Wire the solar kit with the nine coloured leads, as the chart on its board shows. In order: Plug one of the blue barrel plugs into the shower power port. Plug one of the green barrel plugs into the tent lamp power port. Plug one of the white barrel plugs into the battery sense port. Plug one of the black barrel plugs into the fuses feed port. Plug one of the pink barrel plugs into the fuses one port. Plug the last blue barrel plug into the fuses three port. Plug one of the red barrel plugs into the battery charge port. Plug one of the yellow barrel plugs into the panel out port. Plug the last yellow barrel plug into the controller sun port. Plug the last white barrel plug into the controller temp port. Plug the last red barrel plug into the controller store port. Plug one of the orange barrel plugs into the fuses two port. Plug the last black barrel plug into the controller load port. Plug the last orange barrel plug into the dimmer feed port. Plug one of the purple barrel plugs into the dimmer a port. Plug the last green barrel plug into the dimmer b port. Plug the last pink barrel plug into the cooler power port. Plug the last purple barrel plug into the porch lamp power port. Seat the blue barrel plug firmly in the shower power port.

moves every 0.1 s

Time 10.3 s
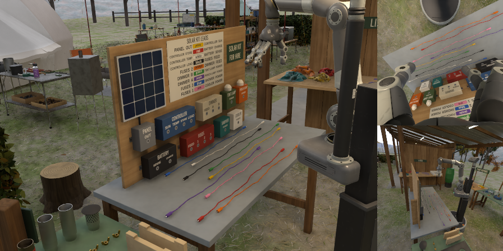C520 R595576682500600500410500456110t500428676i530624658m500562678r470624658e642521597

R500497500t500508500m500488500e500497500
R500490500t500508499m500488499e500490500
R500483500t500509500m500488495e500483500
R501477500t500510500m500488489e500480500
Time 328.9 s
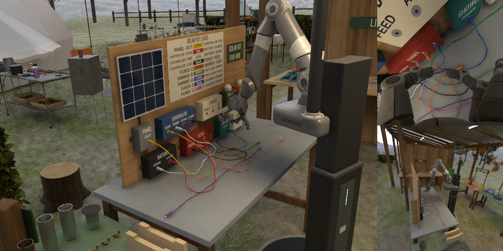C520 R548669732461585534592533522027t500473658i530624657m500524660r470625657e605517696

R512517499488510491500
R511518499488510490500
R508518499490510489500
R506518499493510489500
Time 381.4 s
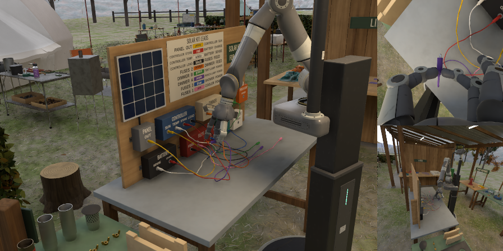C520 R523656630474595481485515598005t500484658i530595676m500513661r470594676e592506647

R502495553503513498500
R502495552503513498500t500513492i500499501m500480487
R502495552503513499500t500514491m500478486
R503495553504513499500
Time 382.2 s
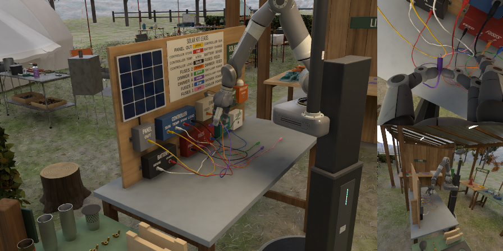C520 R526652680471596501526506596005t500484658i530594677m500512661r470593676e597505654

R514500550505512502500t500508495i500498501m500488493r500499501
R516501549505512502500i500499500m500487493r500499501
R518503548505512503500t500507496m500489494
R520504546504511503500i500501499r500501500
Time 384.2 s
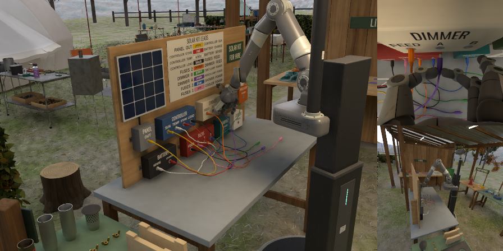C520 R538660751463587533568500574005t500484658i530594677m500512661r470594676e606516697

R498499501i500499500r500500501
hold
hold
hold
hold
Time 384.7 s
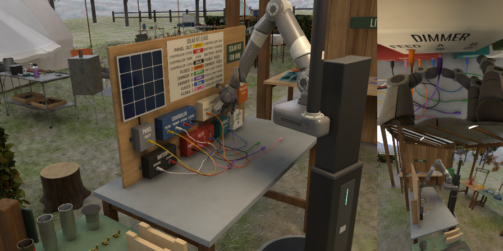C520 R538660751463587534568500574005t500484658i530594676m500512661r470594677e606516696

hold
R498500502499500500500
R495499504
R495499504499500499500
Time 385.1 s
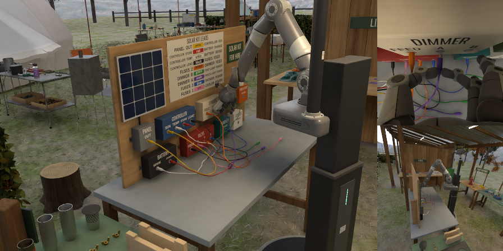C520 R537660752463587533568501574005t500484658i530594676m500512661r470594677e604517696

R496499503
R496499502
R499499502
R499499502
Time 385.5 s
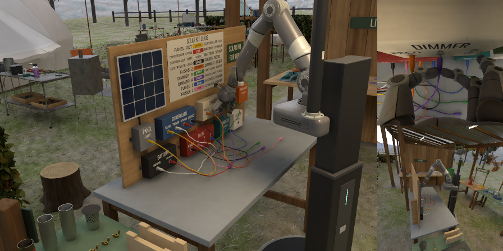C520 R535660753464587533568500574005t500484658i530594676m500512661r470594677e601517694

Rt500508495i500501500m500488493r500500499
Rt500509494m500486492
Rt500510493m500484490
Rt500512492m500481488
R500499502t500514491m500479487
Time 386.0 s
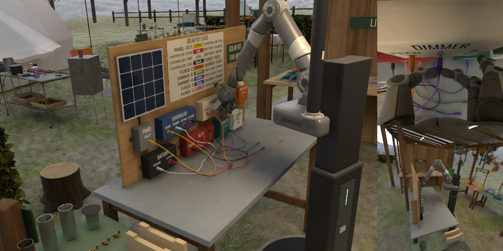C520 R535660753464587533568500574005t500484658i530595676m500513661r470594676e601517694

R500499504m500478486
R500498506
R500498507
R500498506
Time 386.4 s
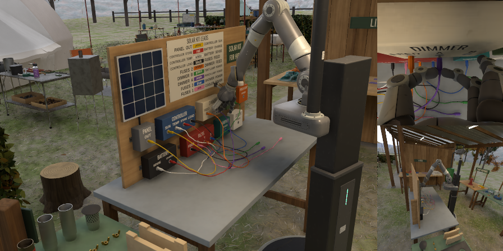C520 R535659754464588532567500574005t500484658i530595676m500513661r470594676e601517694

hold
R500499505
R501499504
R502501503502501502500
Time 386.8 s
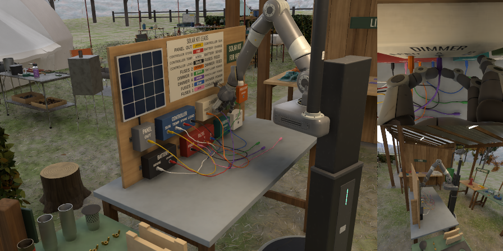C520 R535659754464588532567500574005t500484658i530595676m500512661r470594676e601517694

R502501503504501504500
R502500503504500505500
R501499503504500505500
R501500502504500505500
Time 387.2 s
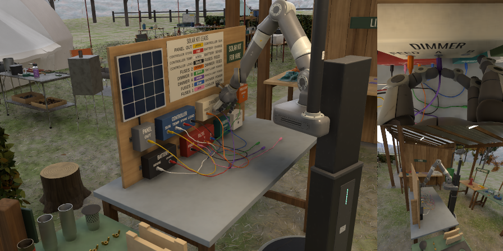C520 R536659754459584536567500574005t500484658i530595676m500513661r470594676e612519703

R501500502504500505500
R501501502505500505500
R500501501505500506500
R500501501506500507500
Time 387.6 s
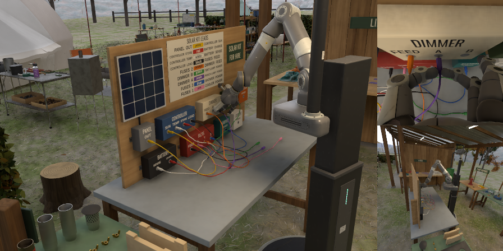C520 R536659754452577542566500575005t500484658i530595676m500513661r470594676e621523711

R500500501506500508500
R500500501506499507500
R500500501506499507500
R499500501506499507500
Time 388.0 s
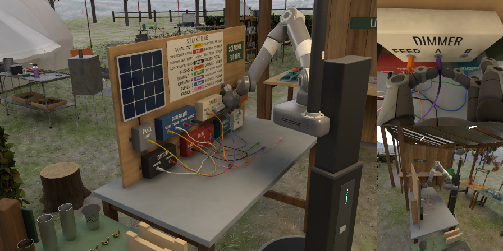C520 R536659754444567548566500575005t500484658i530595676m500513661r470594676e630531719

R499500500506499508500
R499501500508499510500
R499502500511499512500
R500502501512499513500
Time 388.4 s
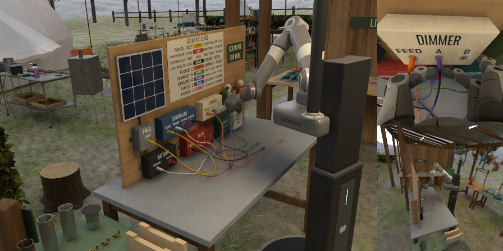C520 R536659754435552555564500576005t500484658i530595676m500513661r470594676e638543728

R499501500511499513500
R499501500507499509500
hold
hold
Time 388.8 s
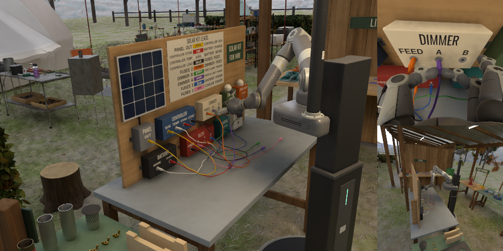C520 R536659754428537559564501577005t500484658i530595676m500512661r470594676e644557735

hold
hold
hold
hold
R497500501
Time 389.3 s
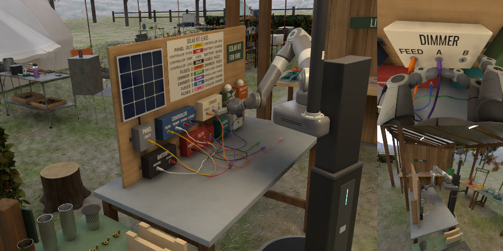C520 R536659754428537559563501577005t500484658i530595676m500513661r470594676e644557735

R496499502t500518488m500472480r500501500
R494499504t500519487m500471478
R493500505
R492500506m500470478r500499500
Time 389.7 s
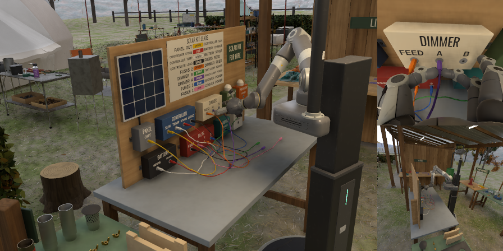C520 R535659754428537559563501577005t500484658i530595676m500513661r470595676e643556734

R492500507
R492501506
R493500506
hold
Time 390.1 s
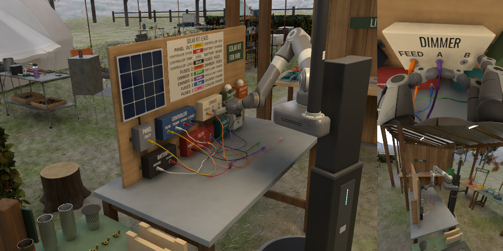C520 R534659755428537559563501577005t500484658i530595676m500513660r470594676e642557735

hold
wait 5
R496500504t500510494m500483490
R499500502t500500499m500499500
R499500501t500498500m500501500
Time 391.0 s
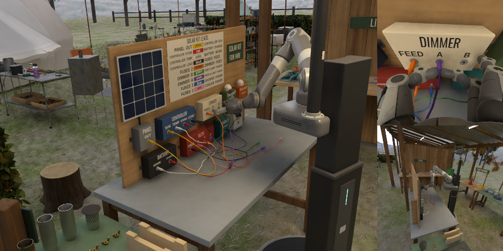C520 R534659755428537559563501577005t500483658i530595676m500512661r470594676e643557735

R499500501t500497500m500503500
R500500500t500496500m500505500
Rt500493500i500509496m500508500r500509496
R502498498t500495500i500517491r500519490
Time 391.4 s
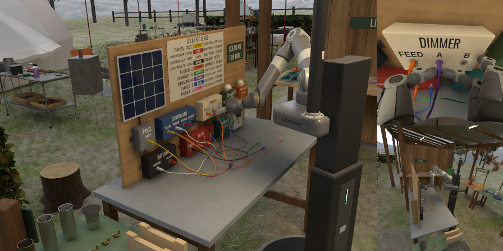C520 R534659755428537559563501577013t500480658i530596676m500517660r470595675e643556735

R504496497t500497500i500520488r500518490
R507494495i500519486r500516490
R511493493i500514490r500513491
R518494491498502501500t500501500i500510492r500511492
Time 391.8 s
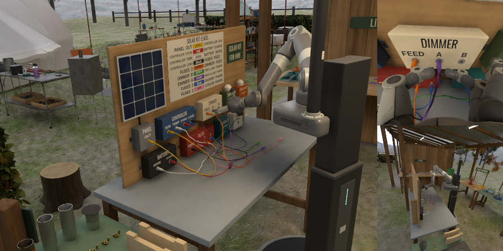C520 R536657754428537559563500577021t500477658i530616663m500521660r470615665e645553733

R523496490495504502500t500501500r500507494
R524500491491508502500r500503497
R522504493488511503500i500501499r500502498
R519507495487511503500i500501499r500504496
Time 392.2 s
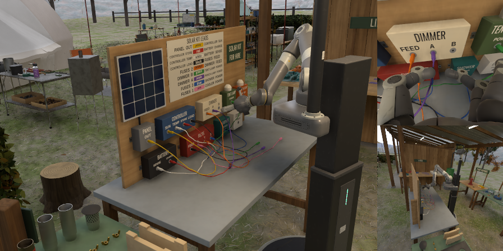C520 R548656749434543562572512569020t500477658i530624658m500521660r470621660e653552731

R519508497487511503500
R519509498486512502500
R517509498486512501500r500505496
R516509498487512500500
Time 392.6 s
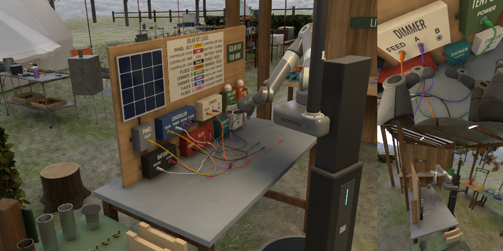C520 R555660749442552562581526553020t500477658i530624657m500521660r470622660e658550729

R516509498487512499500r500503497
R516509499486512499500
R516510499487512498500
R515510500487512498500
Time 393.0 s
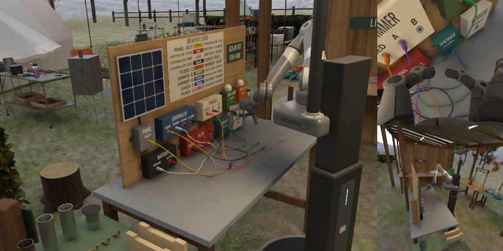C520 R563665748454566560589534531020t500477658i530625657m500521660r470625657e658546727

R515511500487512497500
R516511500488513496500
R515511500488513495500
R515511500488513494500
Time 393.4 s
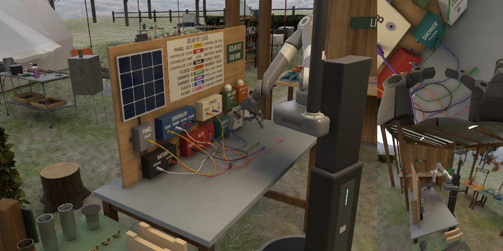C520 R570670748469578554594533506020t500477658i530625657m500521660r470625656e653539724

R516512500489513494500
R516512500490513494500
R515513500490514493500
R515514500491514492500e478499502
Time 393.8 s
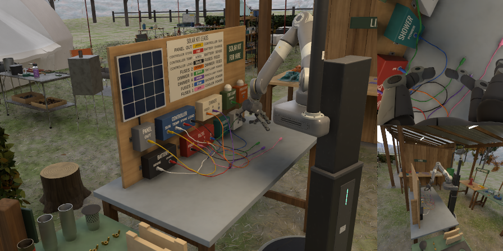C520 R579676748489589543595522479020t500477658i530625657m500521660r470625656e645535722

R515516500492514491500e479505505
R516518500493515491500e478509508
R515519500494515491500e478512510
R514520500495515490500e477516511
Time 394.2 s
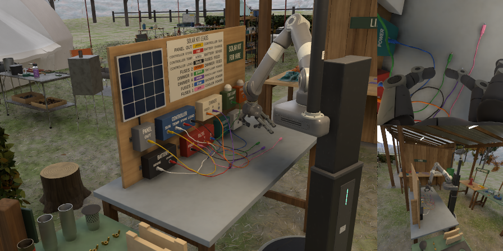C520 R586684748509594534590507456020t500477658i530625657m500521660r470625656e636539725

R513522499497515490500e475520512
R511525499498515490500e473523513
R509527499499514491500e472527513
R505526500500511493500e476526511
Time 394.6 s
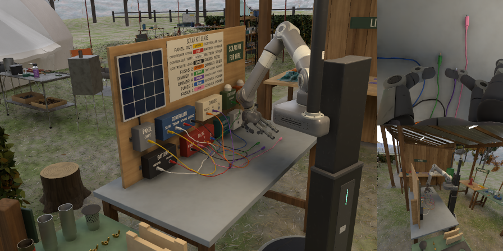C520 R591695747530592526577493437020t500477658i530625657m500521660r470625656e625549731

R502523500500507495500e481523508
R501517499e489516505
R501511499501501499500e495510504
R500505500e498505502
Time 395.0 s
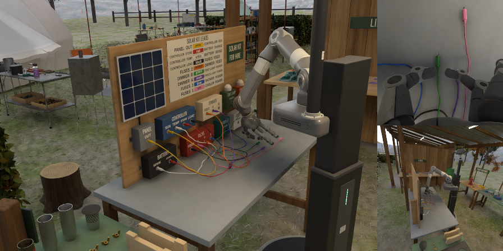C520 R592703747536590524572490431020t500477658i530625657m500521660r470625656e619557733

hold
R500500500
hold
R500500500
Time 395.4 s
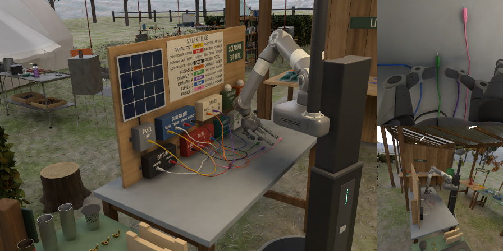C520 R592704747536590524572490431020t500477658i530625657m500521660r470625656e619557734

hold
hold
hold
R501504501
R502508502500499500500
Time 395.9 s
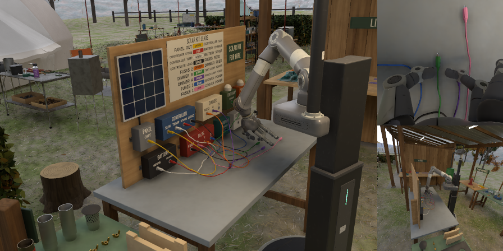C520 R592705747536590524572490432020t500477658i530625657m500521660r470625656e619558734

R502512502500498500500
R503514502
R502513501500499500500
R501512500
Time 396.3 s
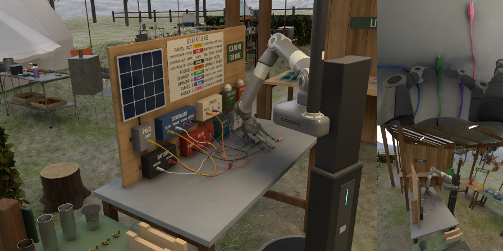C520 R593711748536590525574489433020t500477658i530625657m500521660r470625656e618562735

R501509500
R500505501
hold
R500502499
Rt500503501m500495500
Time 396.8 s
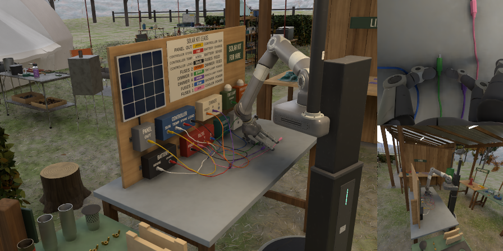C520 R593712748535590525574490433019t500478657i530625657m500521660r470625656e617564736

Rt500504501
R500502499499500500500m500494500
Rt500503501m500494500
Rt500503501m500494500
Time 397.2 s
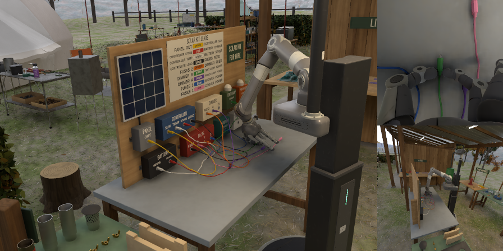C520 R593713749535590525574490433009t500482657i530625657m500515661r470625656e618564736

Rm500494500
Rt500500501m500499499
Rt500503498i500497503m500492495r500497503
Rt500508495i500493506m500485490r500493506
